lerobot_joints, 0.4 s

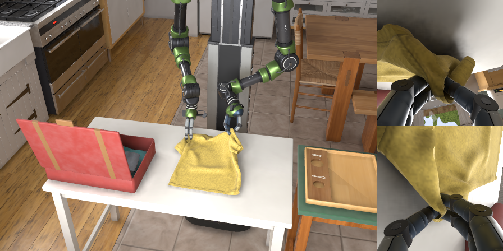R joints -25 -27 100 -2 -69 21, 350 -133 32, 69 6 -72, 72 6 70, 0, tips 0 -4 145, 12 3 146, -12 4 148. L joints -67 -20 91 -67 -98 -18, 355 81 90, 76 -1 -65, 24 94 26, 0, tips 0 6 144, 12 -2 148, -12 -2 147. Torso joints 767. Base. Camera 1978 277 1232, -80 -20 -56, -24 97 -1
{"right_j1.pos": -25.4, "right_j2.pos": -26.5, "right_j3.pos": 99.7, "right_j4.pos": -1.6, "right_j5.pos": -69.4, "right_j6.pos": 20.9, "right_grip.pos": 0, "right_thumb_x.pos": 0.0, "right_thumb_y.pos": -4.4, "right_thumb_z.pos": 145.1, "right_index_x.pos": 11.5, "right_index_y.pos": 3.4, "right_index_z.pos": 146.4, "right_middle_x.pos": -11.5, "right_middle_y.pos": 4.0, "right_middle_z.pos": 147.8, "left_j1.pos": -66.7, "left_j2.pos": -19.6, "left_j3.pos": 90.6, "left_j4.pos": -66.7, "left_j5.pos": -97.7, "left_j6.pos": -17.6, "left_grip.pos": 0, "left_thumb_x.pos": 0.0, "left_thumb_y.pos": 5.6, "left_thumb_z.pos": 144.5, "left_index_x.pos": 11.5, "left_index_y.pos": -2.1, "left_index_z.pos": 147.6, "left_middle_x.pos": -11.5, "left_middle_y.pos": -2.3, "left_middle_z.pos": 147.1, "t1.pos": 767.2, "forward.pos": 0.0, "left.pos": 0.0, "turn_left.pos": 0.0}

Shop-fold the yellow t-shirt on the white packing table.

{"right_j1.pos": -25.4, "right_j2.pos": -26.5, "right_j3.pos": 99.7, "right_j4.pos": -1.6, "right_j5.pos": -69.4, "right_j6.pos": 20.9, "right_grip.pos": 0, "right_thumb_x.pos": 0.0, "right_thumb_y.pos": 26.5, "right_thumb_z.pos": 124.5, "right_index_x.pos": 11.5, "right_index_y.pos": -20.4, "right_index_z.pos": 132.2, "right_middle_x.pos": -11.5, "right_middle_y.pos": -23.9, "right_middle_z.pos": 131.2, "left_j1.pos": -69.4, "left_j2.pos": -19.0, "left_j3.pos": 86.3, "left_j4.pos": -76.5, "left_j5.pos": -93.0, "left_j6.pos": -29.9, "left_grip.pos": 0, "left_thumb_x.pos": 0.0, "left_thumb_y.pos": -23.2, "left_thumb_z.pos": 125.2, "left_index_x.pos": 11.5, "left_index_y.pos": 23.9, "left_index_z.pos": 131.5, "left_middle_x.pos": -11.5, "left_middle_y.pos": 23.7, "left_middle_z.pos": 131.4, "t1.pos": 767.2, "forward.pos": 0.0, "left.pos": -0.1, "turn_left.pos": 0.0}
